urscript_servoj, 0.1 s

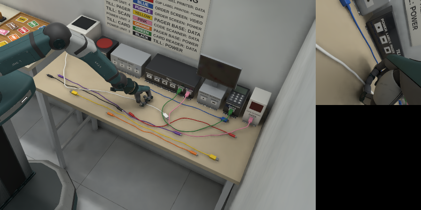R joints -49 62 86 -12 -39, 509 504 848, 43 -8 -90, 19 98 1, 0, tips 18 37 105, 20 50 106, 7 44 68. Torso joints 712. Base. Camera 1001 -460 2039, -28 61 -74, 88 47 6
servoj([-0.8565, 1.0810, 1.4998, -0.2153, -0.6798])
rq_move(255)
set_thumb([0.018, 0.037, 0.105])
set_index([0.020, 0.050, 0.106])
set_middle([0.007, 0.044, 0.068])
set_torso([0.712])
set_base([0.000, 0.000, 0.0000])

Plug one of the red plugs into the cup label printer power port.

servoj([-0.8570, 1.0727, 1.5119, -0.2150, -0.6808])
set_thumb([0.018, 0.044, 0.102])
set_index([0.021, 0.043, 0.103])
set_middle([0.007, 0.044, 0.065])
set_base([0.000, 0.000, 0.0004])
